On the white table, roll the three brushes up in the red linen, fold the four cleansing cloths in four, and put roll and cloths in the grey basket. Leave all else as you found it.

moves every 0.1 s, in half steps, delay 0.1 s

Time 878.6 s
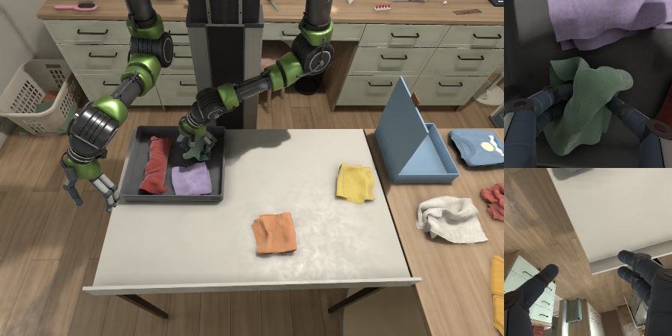C556 R403674332501591458598491484077t500452645i512546646m488546646e434628438 L459708406500600500400500497041t500531645i512475646m488470646e553628438

hold
L500500503
Lt500501500
L500502503
hold
L502502501
hold
Lm500500501
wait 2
Lt500501501i500499501
Lt500507501i500491502m500493501
Lt500515501i500480501m500484501
Lt500518500i500475500m500480500
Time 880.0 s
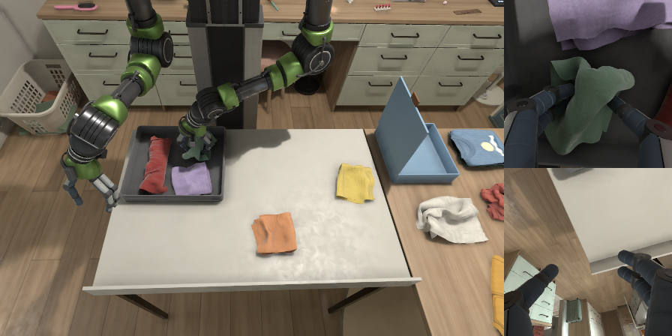C556 R403674332501591458598491484077t500452645i512546646m488546646e434628438 L459708406500600500400500497045t500534646i512474647m488470646e553628438

L503502502i500476499m500480499
Li500481498m500484499
Li500487499m500488499
Li500492499
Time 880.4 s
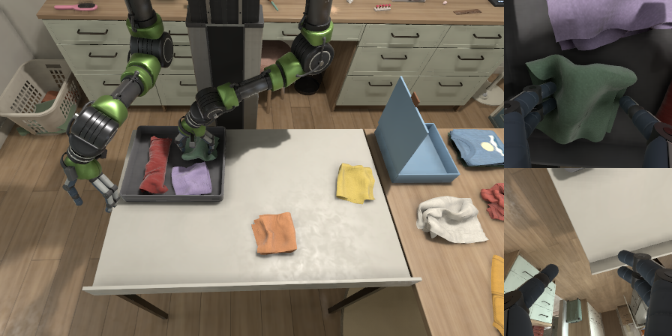C556 R403674332502591458598491484077t500452645i512546646m488546646e434628438 L459708406500600500400500497085t500551646i512449646m488449646e553628438

Li500499500
Lt500499500i500503501m500500501
Lt500495500i500507501m500506501
Lt500491500i500510501m500510501
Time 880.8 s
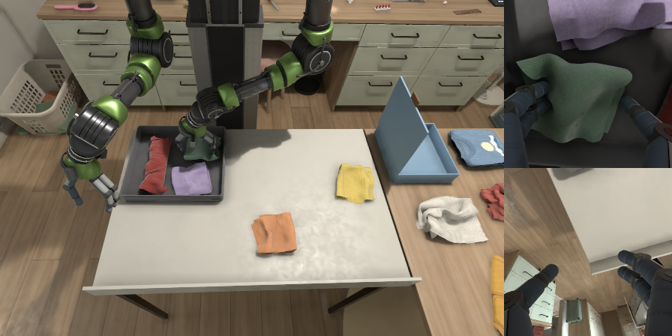C556 R403674332501591458598491484077t500452645i512546646m488546646e434628438 L459708406500600500400500497090t500551646i512444646m488444646e553628438

L502502501t500490500i500510501m500511501
Li500508500m500509500
L499502502i500506500m500508500
L499500502i500505500
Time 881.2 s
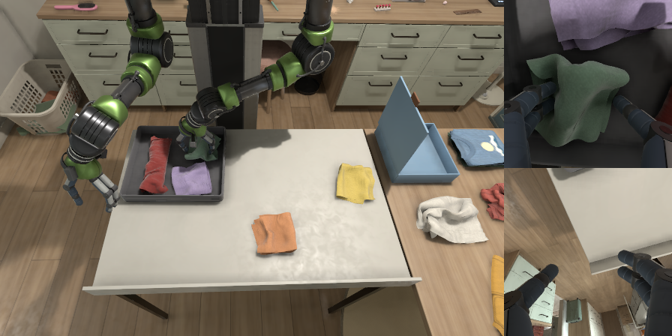C556 R403674332501591458598491484077t500452645i512546646m488546646e434628438 L460708406500600500400500497072t500541646i512452647m488452647e553628438

Li500504500m500505500
Lt500499500m500504500
hold
Li500502500
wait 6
L502498501
L500494503t500501500m500502500
